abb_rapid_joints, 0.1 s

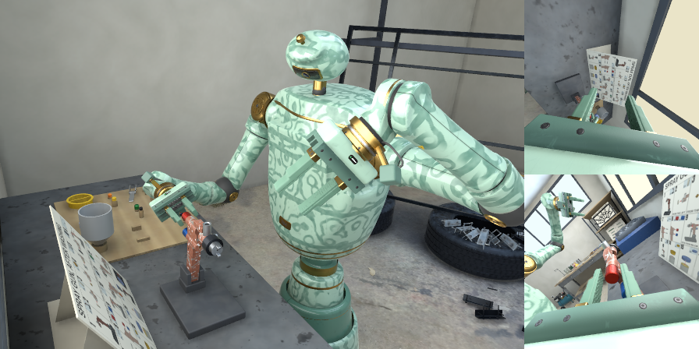R joints 28 10 -16 98 123 -86 -13, 462 2 217, 1 100 0, 91 -1 -42, 32. L joints 2 90 42 112 -100 94 -110, 439 402 435, 62 -35 -71, 69 -18 70, 52. Torso joints 338. Base. Camera 805 868 708, -51 -78 -37, -85 53 4
T_ROB_R: MoveAbsJ [27.8,9.9,-16.1,98.2,122.7,-85.9,-13.5], vmax, fine, tool0;
T_ROB_R: g_MoveTo 31.8;
T_ROB_L: MoveAbsJ [1.8,90.1,41.7,111.6,-100.4,94.0,-110.1], vmax, fine, tool0;
T_ROB_L: g_MoveTo 51.7;
Set_torso [338.0];
Set_base [0.0,0.0,0.0];

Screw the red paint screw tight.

T_ROB_R: MoveAbsJ [26.8,6.5,-12.8,98.1,121.8,-90.6,-35.6], vmax, fine, tool0;
T_ROB_R: g_MoveTo 0.0;
T_ROB_L: MoveAbsJ [1.8,90.2,41.7,111.6,-100.4,93.9,-110.1], vmax, fine, tool0;
Set_base [0.0,-0.1,0.0];
